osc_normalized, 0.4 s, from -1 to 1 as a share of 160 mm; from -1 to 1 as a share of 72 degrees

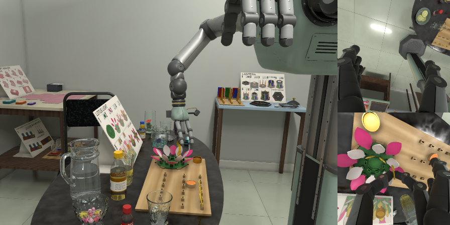R 317 -371 135, -4 19 -98, -21 96 19, 0, tips 0 -9 145, 23 78 145, 0 6 146, -23 80 144. L 375 413 550, 0 0 -100, 0 -100 0, 126, tips 0 76 145, 23 -74 147, 0 -74 147, -23 -74 147. Base. Camera 537 823 530, -14 -97 -22, -99 13 3

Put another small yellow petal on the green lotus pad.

[0.084, -0.426, -0.268, 0.034, 0.000, -0.297, 1.00, 0.000, 0.000, 0.000, 0.000, 0.000, 0.000, 0.000, 0.000, 0.000, 0.000, 0.000, 0.000, 0.004, -0.003, 0.000, 0.000, 0.000, 0.000, -1.00, 0.000, 0.000, 0.000, 0.000, 0.000, 0.000, 0.000, 0.000, 0.000, 0.000, 0.000, 0.000, 0.000, 0.000, 0.000]
